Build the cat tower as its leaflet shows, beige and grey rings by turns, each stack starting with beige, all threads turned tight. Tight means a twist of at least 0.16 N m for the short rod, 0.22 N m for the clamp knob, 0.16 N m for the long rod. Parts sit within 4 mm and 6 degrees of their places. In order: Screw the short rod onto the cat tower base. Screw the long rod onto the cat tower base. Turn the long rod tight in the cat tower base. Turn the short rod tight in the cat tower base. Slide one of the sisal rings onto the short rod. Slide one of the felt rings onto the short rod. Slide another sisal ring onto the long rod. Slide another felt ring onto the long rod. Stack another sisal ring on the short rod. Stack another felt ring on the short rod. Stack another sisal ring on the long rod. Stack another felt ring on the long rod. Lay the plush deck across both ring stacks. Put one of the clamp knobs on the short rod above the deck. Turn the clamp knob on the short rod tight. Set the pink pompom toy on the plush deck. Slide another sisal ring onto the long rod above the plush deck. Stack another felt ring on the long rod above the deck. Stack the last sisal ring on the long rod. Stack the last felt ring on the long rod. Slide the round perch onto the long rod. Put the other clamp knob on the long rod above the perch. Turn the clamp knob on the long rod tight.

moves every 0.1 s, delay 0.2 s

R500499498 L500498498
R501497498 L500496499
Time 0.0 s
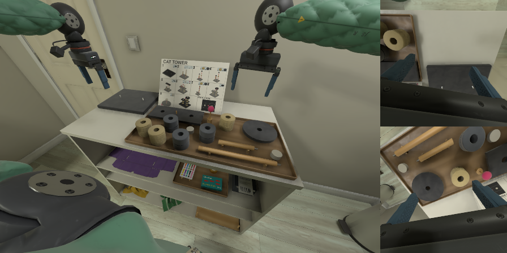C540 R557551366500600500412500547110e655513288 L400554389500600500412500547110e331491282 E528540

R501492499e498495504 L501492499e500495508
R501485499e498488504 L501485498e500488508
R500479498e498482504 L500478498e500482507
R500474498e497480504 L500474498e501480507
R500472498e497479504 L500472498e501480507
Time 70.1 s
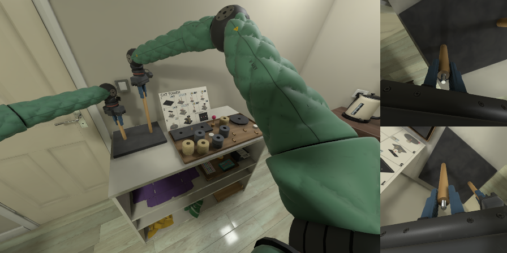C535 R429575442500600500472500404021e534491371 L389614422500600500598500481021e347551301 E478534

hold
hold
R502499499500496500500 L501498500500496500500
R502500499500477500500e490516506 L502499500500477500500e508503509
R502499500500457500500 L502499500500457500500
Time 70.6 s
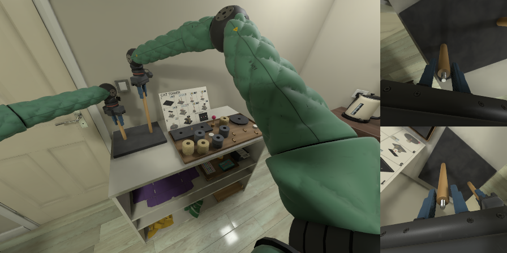C535 R429575442500600500475500403030e533492371 L388614422500600500599500483031e347551302 E478534

R501498499500446500500 L502498499500446500500e508502508
R502499499500445500500 L501498499500444500500
R502499499500444500500 L501497499500443501500
R502498500500443500500 L501497499500444500500e508503509
R502498499500444500500 L502498499500445500500
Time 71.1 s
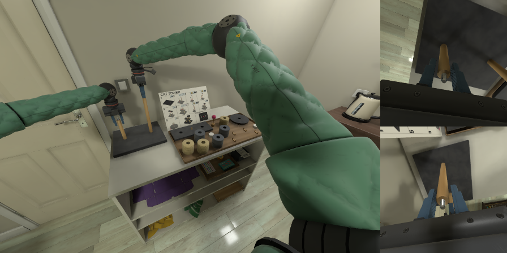C535 R429574442500600500554500416030e536496374 L388613422500600500579500561031e347549302 E478534

R502499499500444500500 L501498499500444500500e508501508
R502499499500444500500 L502499499500444500500
R501499499500445500500 L501497500500444500500
R501498499500445501500e492520507 L501499499500444500500e509504509
R501499499500443501500 L501499499500443500500
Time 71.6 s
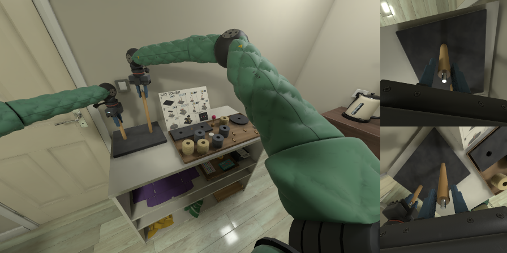C535 R429574442501600500599499513030e540506379 L389613422500600500479500598031e347548301 E478534

R502498499500443500500 L501497499500443500500e509501510
R502498499500444500500 L501499499499444500500
R501498499500444500500 L501498499500444500500
R501499499500443501500e490518505 L501498499500444500500e508504509
R501499498500444500500 L501498499500445500500
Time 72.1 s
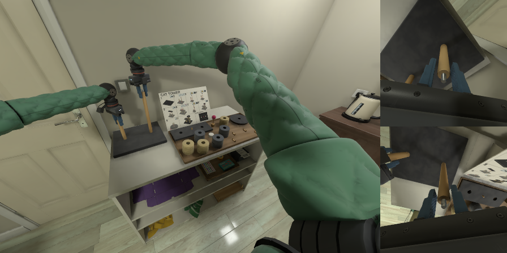C535 R429574443500600500538500592030e541512381 L389613422500600500405500530031e347547302 E478534

R501498498500444500500 L501498499500444500500e508502508
R501499499500445500500 L501498499500444500500
R501498500500445501500 L501497499500444500500e509501510
R502499499500444500500 L502499499500443500500
R502499499500445500500 L502498499500445500500
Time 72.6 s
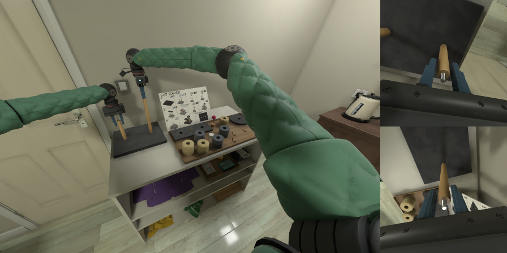C535 R429575442500600500449500586030e542516382 L388614422500600500419500442031e348546302 E478534

R501499499500444500500e488515503 L501499499500445500500e510503508
R501499499500444500500 L501498499500444500500
R501498498500445500500 L501497499500445500500e509503510
R502498498500443500500 L501499499500443500500
R501498499500443500500 L501498499500443500500e509502510
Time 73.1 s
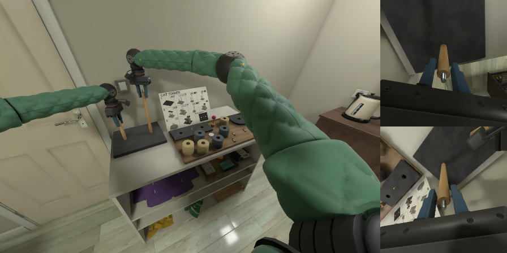C535 R429575442500600500400500501030e543521384 L389614422500600500508500400031e348544302 E478534

R501498499500448500500 L501498499500448500500
R501499499500467500500 L501497499500467500500
hold
R501499499500498500500
R501498499500500500470 L501498499500500501470
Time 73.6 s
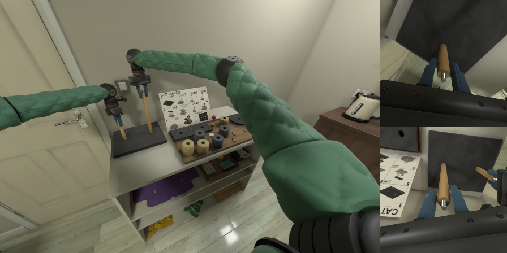C535 R429575442500600500431500427030e544525385 L388614422501600500578499438031e348542302 E478534

hold
hold
hold
R501499499500504500500 L502499499500504500500
R501499499500523500500e487502499 L502499499500523500500e508507507
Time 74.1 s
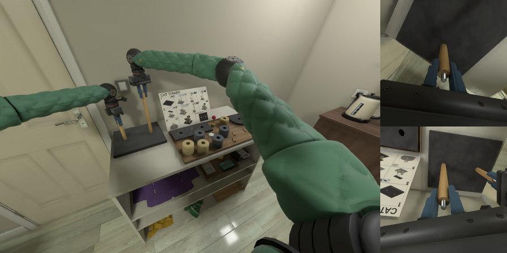C535 R429575442500600500431500427021e544525385 L388614422500600500578500438021e348542302 E478534

R501499499500544500500 L502499499500544500500
R501499499500554500500 L502499499500554499500e507511508
R501499499500556500500 L502499499500557499500
R502499499500556500500 L502499499500557499500e507510508
R502499499500556500500e487498498 L502499499500556499500
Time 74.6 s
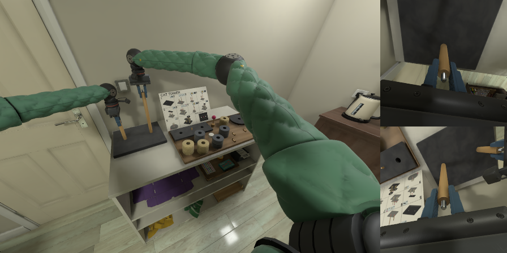C535 R429575443500600500401500483021e543522384 L388613423500600500526500403021e348543302 E478534

R502499499500555500500 L502499499500555500500
R502499499500556500500 L502499499500556500500
R502499499500556499500 L502499498500556500500e507511509
R502499499500556499500 L502499498500556500500
R502499499500556500500e485498498 L502499498500556500500e507510508
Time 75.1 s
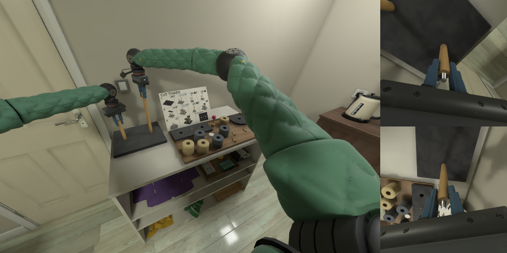C535 R429575443499600500435500576021e543518383 L389613423500600500430500429021e348545302 E478534

R502499498500556500500 L502499498500556500500
R502499498500557499500 L502499498500557500500e507510508
R502499499500556499500 L501499498500556500500
R502499498500555499500 L501499498500555500500e508509510
R502499498500557500500 L501499498500557500500
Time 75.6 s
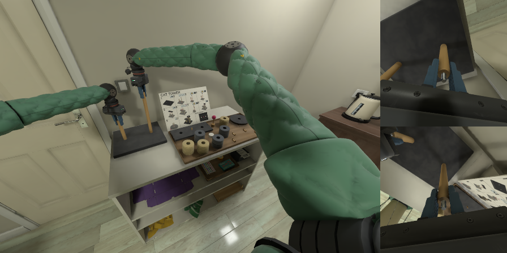C535 R429575442500600500541500591021e542512381 L389614422500600500406500533021e348547301 E478534

R502499498500556500500 L501499498500556500500e508510510
R502499498500557500500 L501499499500557500500
R502499498500556499500e481498496 L501499499500556500500e509508509
R502499498500557499500 L501499499500557500500
R502499498500556499500 L501499498500556500500e508507509
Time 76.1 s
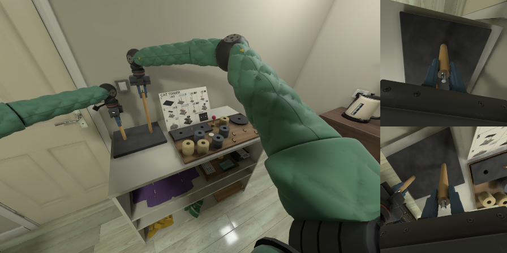C535 R429575443500600500598500521021e541508379 L389614422500600500471500596021e347549301 E478534

R501499498500555500500 L501499499500555500500
R502499498500556500500e481497496 L501499499500556500500e508508509
R501499498500556499500 L501499499500556500500
R501499498500556499500 L501499499500556500500e508509509
R501499498500556499500 L501499499500557500500
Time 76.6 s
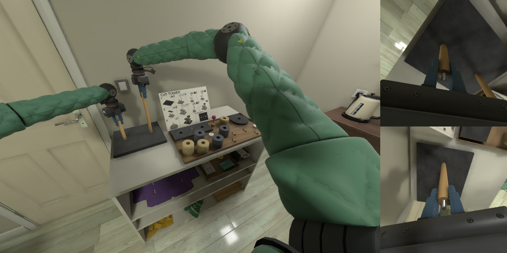C535 R429575443500600500560500420021e537499375 L389614422500600500575500567021e347550302 E478534

R501499498500556500500 L501499499500556500500e508508509
R502499498500552500500 L501499499500552500500
R502499498500534500500 L502499499500534500500
R501499499500513499500 L501499499500513500500
hold
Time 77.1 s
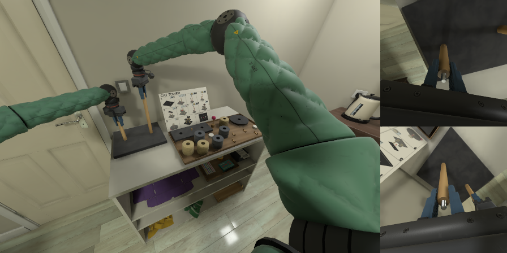C535 R429576443499600500475500403021e534493372 L389615423500600500598500483021e347552302 E478534

hold
R502499498500499500510 L502499499500500500510
R502499498500499500509
hold
R501498499
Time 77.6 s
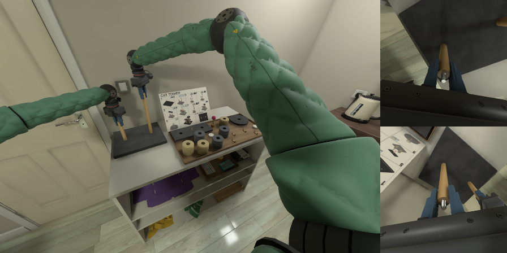C535 R429576443500600500473500404021e534493372 L388615422500600500598500481021e347552302 E478534

R501497499500496500500 L501497499500496500500e508502508
R502498499500477500500 L501497499500477500500e508502508
R502498499500457500500 L501498499500456500500
R502499500500447500500e493522508 L502499500500446500500e508504508
R502499500500443500500e494527511 L502499500500443500500
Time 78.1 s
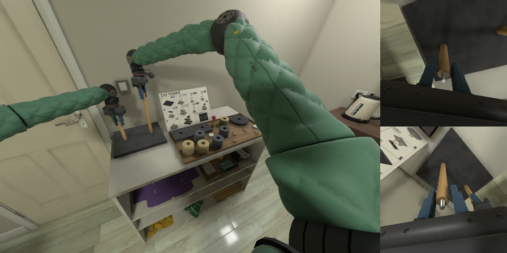C535 R429575442500600500505500400030e535495373 L389614422500600500599500513031e347551302 E478534

R502498499500444500500 L501498499500444501500
R503499499500445500500 L501498499500444501500e508504508
R501499499500445500500 L502498499500445500500
R501499499500444500500 L501497499500444500500e508503508
R502499499500444500500 L500498499500444500500
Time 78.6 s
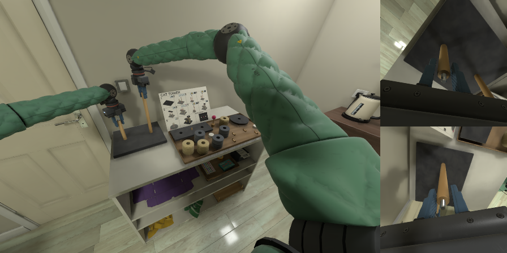C535 R429575442500600500583500444030e538501376 L389614422500600500548500588031e347550302 E478534

R501498499500443500500e492523507 L501498500500443500500e509503509
R501498499500443500500 L502499499500443500500
R501499499500443501500 L502498499500443500500e509502510
R502499499500444501500 L501498499500444500500
R502499499500444500500e490518505 L501498499500444500500e509503509
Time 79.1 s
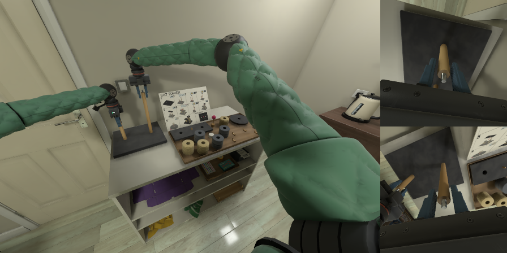C535 R429575442501600500590499544030e540508379 L389614422500600500449500586031e347548302 E478534

R501499499500443500500 L501499498500443500500
R500497498500444500500 L501498499500444500500e509503510
R502499499500445500500 L501499499500445500500
R502499499500444500500 L501498499500444500500e508503508
R502499500500443500500 L501498499500443500500
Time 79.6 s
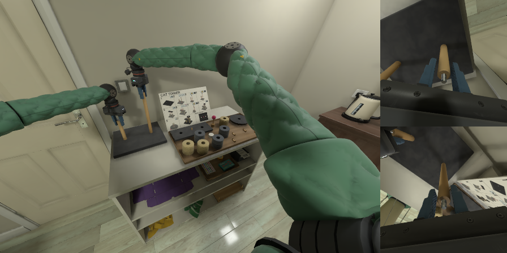C535 R429575442500600500499500600030e542515382 L389614422500600500400500491031e348547302 E478534

R501498499500445500500e489516503 L501497500500444500500e509503509
R501499499500445500500 L501498499500445500500
R501498498500443500500 L501498499500444500500e508503508
R501498498500443500500 L501499499500443500500
R501499499500445500500 L501498499500444500500e509503510
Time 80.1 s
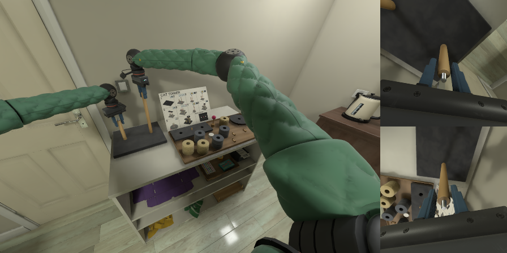C535 R429575442500600500413500549030e543520383 L388614422500600500458500409031e348545302 E478534

R501500499500444500500 L502499499500444500500
R501498499500444500500e487513501 L502498499500444500500e508501510
R501497499500443500500 L501498499500443500500
R501498499500447500500 L501497499500447500500e509500509
R502499499500466500500 L501498499500466500500
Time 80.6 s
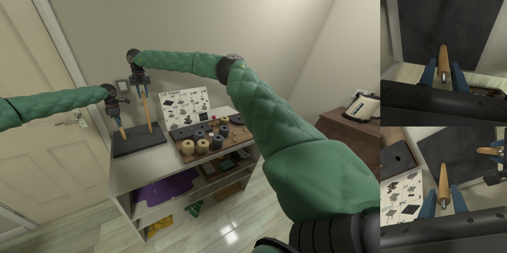C535 R429575442500600500408500460030e544523384 L389614422500600500547500412031e348543302 E478534

hold
R501499498500498500500
R500499498500500500470 L501498499500500501470
hold
hold
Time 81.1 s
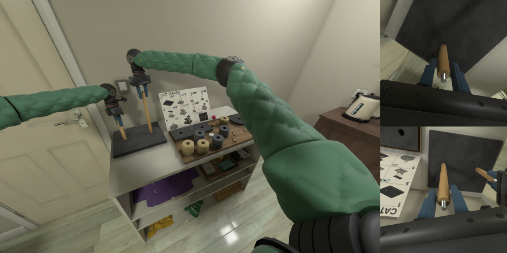C535 R429575442500600500432500427030e544525385 L388614422500600500578500438031e348542302 E478534

hold
R501498499500504500500 L501499498500504500500
R501498499500523500500 L501499499500523500500
R501498499500544500500 L501499499500544500500
R501498499500554500500e486499498 L501499499500555500500e506512508
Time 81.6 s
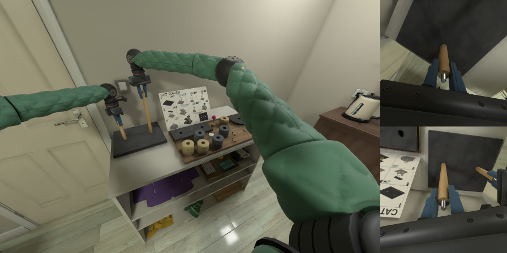C535 R429575442500600500427500431021e544524385 L388614422500600500575500433021e348541302 E478534

R501498499500556500500 L501499499500557499500
R502498499500557500500 L501499499500557499500e507510508
R502498499500556500500 L501499499500556500500
R502498499500555500500 L501499499500555500500e507511508
R502498499500557500500 L501499499500556500500
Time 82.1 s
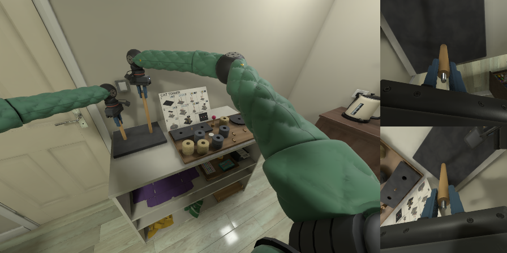C535 R429576442500600500403500523021e543521384 L389614423500600500485500401021e348544302 E478534

R502498499500556500500e485498498 L501499499500556500500e507510508
R502498499500556500500 L501499499500556500500
R502498499500557500500 L501499499500556500500e508508509
R502498499500555499500 L501499499500555500500
R502498498500556499500e484498497 L501499499500556500500
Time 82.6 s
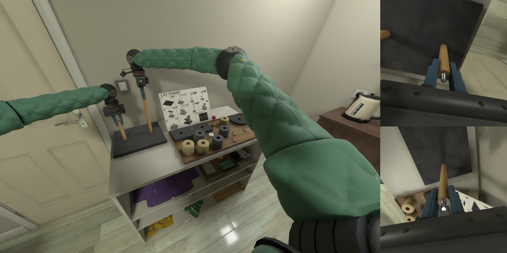C535 R429576443500600500471500596021e543517383 L389614422500600500407500463021e348546302 E478534

R502498498500556500500 L501499499500557500500
R502498498500556500500 L501499499500556500500e508508509
R502498498500556499500 L502499499500556500500
R502498498500557499500 L502499499500557500500e508507508
R502498498500557499500e483498496 L501499499500557500500
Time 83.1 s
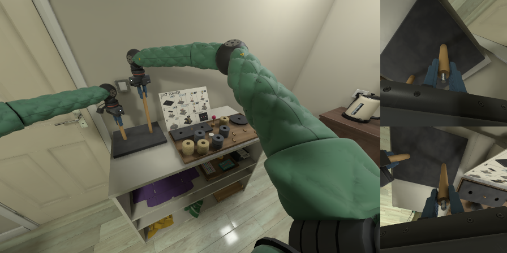C535 R429576443500600500567500574021e542512381 L389614422500600500420500560021e347548301 E478534

R502498498500557500500 L502499499500557500500
R502498498500555500500 L502499499500556500500
R502498498500556500500e481498497 L502499499500556500500e508510509
R502498498500557500500 L502499499500557500500
R501498498500555499500 L501499499500555500500e508506508
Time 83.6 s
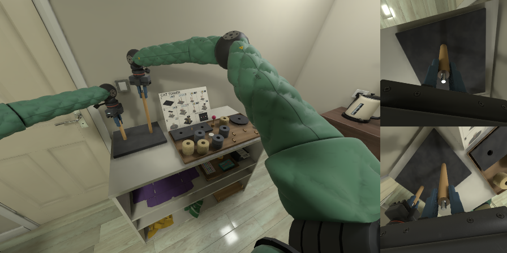C535 R429576443500600500595500469021e540504378 L389614422500600500523500597021e347549301 E478534

R501498498500556499500 L501499499500556500500
R502498498500557500500 L502499499500557500500
R502498498500557500500e479496495 L502499499500557500500e508508508
R501498498500555499500 L502499499500555500500
R501498498500553499500 L501499498500553500500e507507507
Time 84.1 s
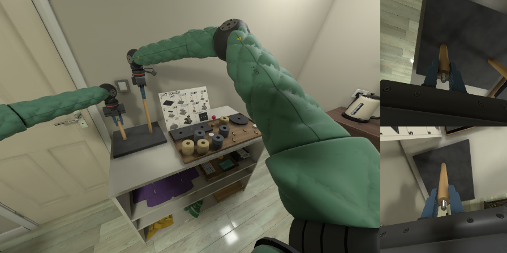C535 R429576443499600500533500406021e537499375 L388614422500600500591500541021e347550302 E478534

R501498498500533500500 L501499498500533500500
L502499499500513500500
L502499499
hold
R501498499500500500510 L501499499500500500510
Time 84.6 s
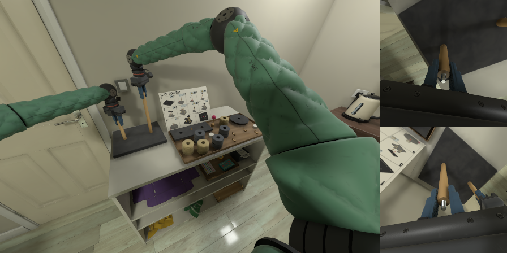C535 R429575442500600500473500404021e534493371 L389614422500600500598500481021e347550302 E478534

R501498499500500500509
hold
hold
R502499499500496500500 L502498499500496500500
R502499499500477500500 L502498499500477500500
R502499499500458500500e492520509 L502498499500457500500e508504508
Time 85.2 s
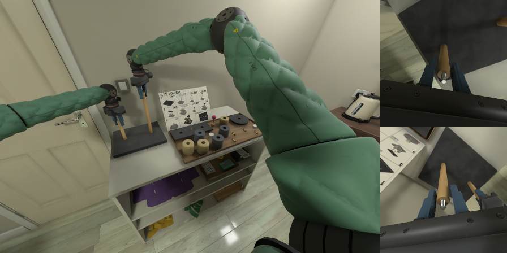C535 R429575443500600500472500404030e534493372 L388614423500600500598500480031e347550302 E478534

R502499500500447500500e495526512 L501498499500446500500
R502498499500445500500 L501498499500444500500
R503499499500446500500 L501498499500445500500e508505509
R501498499500445500500 L501498500500445501500
R501499499500445500500 L501497499500445501500e509502510
